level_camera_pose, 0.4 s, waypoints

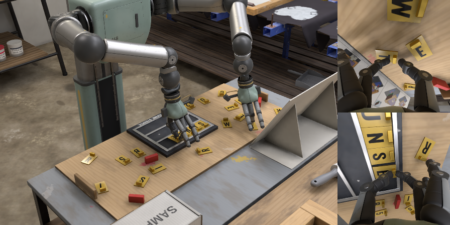R 8 931 1394, 12 99 -11, 66 -16 -74, 3, tips 0 -10 144, 23 78 145, 0 11 146, -23 78 145. L 304 948 1532, 18 98 -8, -7 10 99, 18, tips 0 19 145, 23 -102 130, 0 -16 147, -23 -102 129. Base. Camera 987, -2 51 86, 100 3 0
R502733599512599489566484426003t500500500i500500500m500500500r500500500 L576737633518598492493510599018t500500500i500500500m500500500r500500500 B500500500

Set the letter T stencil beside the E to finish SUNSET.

R502734599509599492566488426000t500520490m500470483 L576738633517598493493508599004t500494500i500501501m500508500
